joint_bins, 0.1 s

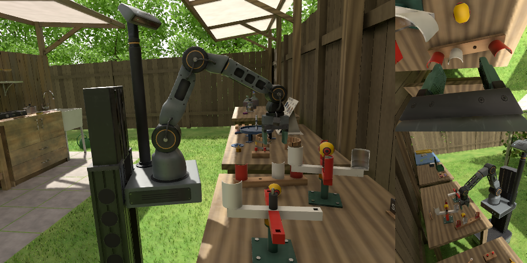R joints 2 17 104 0 60 94, 492 -19 209, -1 -1 -100, -99 10 1, 66. Torso joints 487. Base. Camera 124 -1038 468, 6 98 -19, 100 -7 -5

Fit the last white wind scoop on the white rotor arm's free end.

123 138 126 128 120 132 180 128 128 128 128
